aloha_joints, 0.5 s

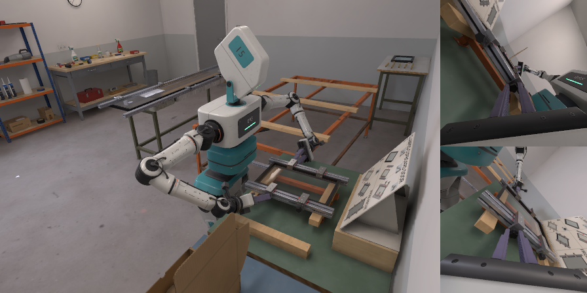R joints 65 94 -103 123 -10 37 -161, 331 -190 99, 27 91 -32, 77 0 64, 23. L joints 62 75 -108 100 5 65 -70, 331 173 96, 1 -100 0, -39 0 92, 23. Torso joints 376. Base. Camera 772 -1075 880, -53 71 -47, 81 58 -5
[1.089, 1.312, -1.879, 1.749, 0.095, 1.142, -1.224, 0.18, 1.131, 1.641, -1.790, 2.143, -0.174, 0.651, -2.810, 0.18, 0.376, 0.000, 0.000, 0.000]

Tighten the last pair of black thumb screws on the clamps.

[1.007, 1.319, -1.782, 1.748, 0.062, 1.139, -1.984, 0.13, 1.228, 1.455, -1.690, 1.942, -0.475, 0.985, -1.691, 0.14, 0.377, 0.000, 0.000, 0.000]
